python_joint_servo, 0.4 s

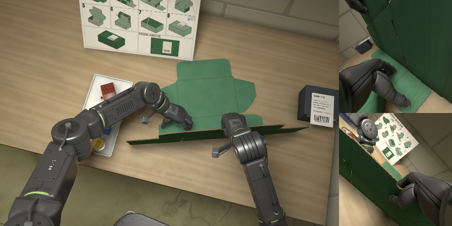R joints 32 24 -35 107 32 -81 13, 530 -90 1005, 0 0 -100, 87 49 0, 0, tips 14 32 103, 18 41 104, 5 41 104, -10 41 102, -24 41 91. L joints 52 20 -75 47 108 -57 -67, 527 70 836, -22 -9 -97, -22 98 -4, 75, tips 14 4 105, 18 -83 106, 4 -83 105, -10 -84 102, -24 -84 88. Torso joints 842. Base. Camera 194 -38 2043, 30 12 -95, 37 -93 0
right.servo_j([0.556, 0.422, -0.608, 1.866, 0.564, -1.408, 0.227])
right.gripper.move(0.000)
right.move_thumb(0.014, 0.032, 0.103)
right.move_index(0.018, 0.041, 0.104)
right.move_middle(0.005, 0.041, 0.104)
right.move_ring(-0.010, 0.041, 0.102)
right.move_little(-0.024, 0.041, 0.091)
left.servo_j([0.913, 0.342, -1.306, 0.827, 1.884, -0.998, -1.168])
left.gripper.move(0.075)
left.move_thumb(0.014, 0.004, 0.105)
left.move_index(0.018, -0.083, 0.106)
left.move_middle(0.004, -0.083, 0.105)
left.move_ring(-0.010, -0.084, 0.102)
left.move_little(-0.024, -0.084, 0.088)
torso.move(0.842)
base.move(0.000, 0.000, 0.000)

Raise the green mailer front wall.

right.servo_j([0.640, 0.427, -0.711, 1.808, 0.599, -1.408, 0.294])
right.move_thumb(0.017, 0.060, 0.087)
right.move_index(0.016, 0.027, 0.096)
right.move_middle(0.004, 0.034, 0.100)
right.move_ring(-0.009, 0.036, 0.099)
right.move_little(-0.024, 0.040, 0.091)
left.servo_j([0.907, 0.330, -1.304, 0.796, 1.888, -1.003, -1.188])
left.move_thumb(0.013, 0.003, 0.105)
left.move_middle(0.003, -0.082, 0.106)
left.move_ring(-0.011, -0.084, 0.102)
left.move_little(-0.024, -0.085, 0.088)
